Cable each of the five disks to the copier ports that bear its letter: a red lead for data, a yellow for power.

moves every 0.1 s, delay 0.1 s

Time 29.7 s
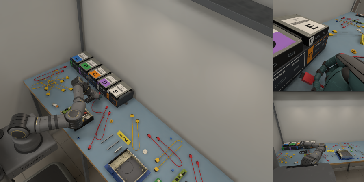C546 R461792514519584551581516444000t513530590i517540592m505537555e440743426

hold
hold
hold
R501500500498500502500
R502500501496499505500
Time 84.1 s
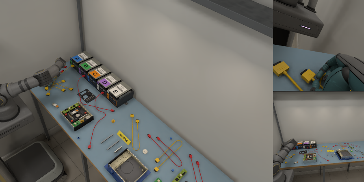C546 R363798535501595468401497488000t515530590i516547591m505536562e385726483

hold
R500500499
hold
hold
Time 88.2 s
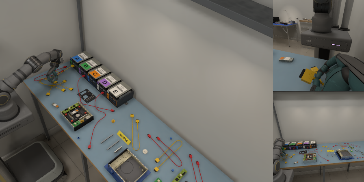C546 R379785536546575452428500431000t515533591i516545593m505537553e364722508

R534499513501457503500
R532501514501457502500
R530502515501457502500
R527503515501456502500
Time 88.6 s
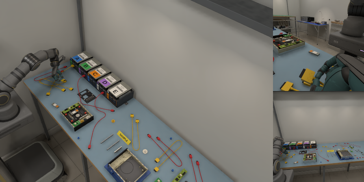C546 R390785541559577477464500407000t515533591i516545593m505537553e362717507

R525504515501456503500
R523505515501456504500
R523506515500457505500
R523506516499457506500
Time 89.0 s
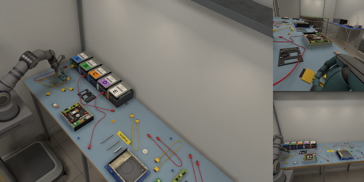C546 R398786547561579506509500400000t515533591i516545593m505537553e362710503

R524507518497458506500
R525507521494461506500
R527507524492464506500
R527507524490469504500
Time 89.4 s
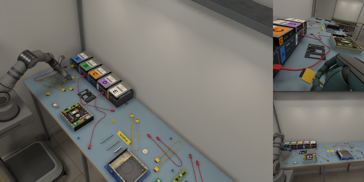C546 R405788553549583528550500414000t515533591i516545593m505537553e364705498

R526506523490474503500
R522505520491480502500
R518504516492485501500
R512503511494490500500
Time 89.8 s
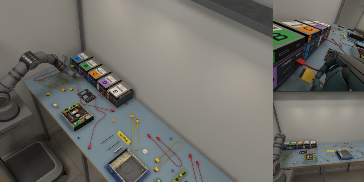C546 R412791560536588532573494432000t515533591i516545593m505537553e366707498

R508502507
hold
R502500501500499500500
hold
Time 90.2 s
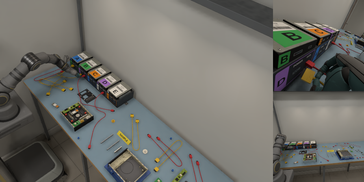C546 R415792563534589530579491439000t515533591i516545593m505537553e367710499

hold
hold
R500500500501500503500
R500500500503500506500
R500500500507499512500
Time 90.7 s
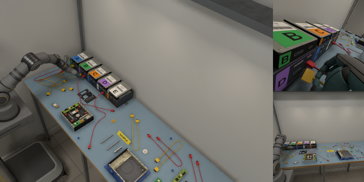C546 R415792563532590531579492439000t515533591i516545593m505537553e367710498

R500500501510499517500
R501501501513499521500
R501501502514499522500
R502501501512499518500
